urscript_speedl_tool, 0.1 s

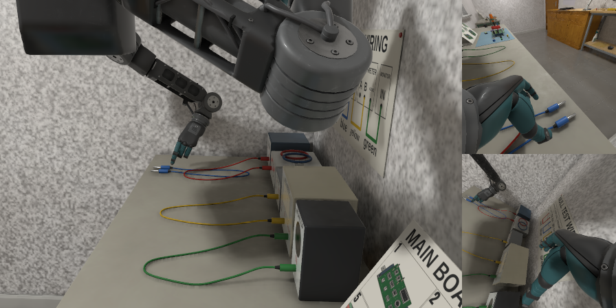R 132 31 812, 11 99 -8, 38 3 93, 96, tips 15 -12 123, 21 106 124, 4 106 125, -13 107 122. L -182 435 1363, -42 89 18, 16 -12 98, 48, tips 15 -4 124, 15 -89 124, 6 -44 74, -10 -40 66. Base. Camera 495, 1 30 96, 100 -2 0

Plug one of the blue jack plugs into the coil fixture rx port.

speedl(in_tool([0.000, 0.000, 0.000, 0.00, 0.00, 0.00]), a=5) # right
rq_move(0) # right
set_thumb([0.000, 0.000, 0.000]) # right
set_index([0.000, 0.000, 0.000]) # right
set_middle([0.000, 0.000, 0.000]) # right
set_ring([0.000, 0.000, 0.000]) # right
speedl(in_tool([-0.007, -0.062, 0.004, 0.41, -0.01, -0.21]), a=5) # left
rq_move(130) # left
set_thumb([0.000, 0.000, 0.000]) # left
set_index([0.000, 0.000, 0.000]) # left
set_middle([0.000, 0.000, 0.000]) # left
set_ring([0.000, 0.000, 0.000]) # left
set_base([0.000, 0.000, 0.00])
